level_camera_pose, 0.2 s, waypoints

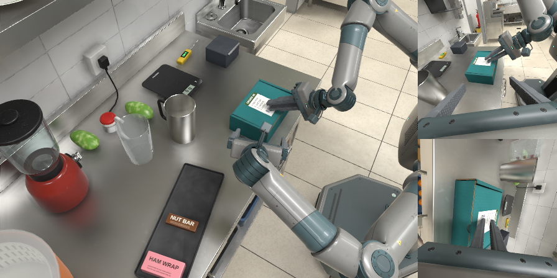R 219 868 827, -69 57 44, -48 -82 31, 14. L 146 784 612, 21 58 79, 96 0 -26, 128. Base. Camera 968, -1 79 61, 100 1 0
R555717457431557544452418531014 L537696403521558579596500474128 B500500500

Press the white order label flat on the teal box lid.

R550714460431558544452418531014 L536696403
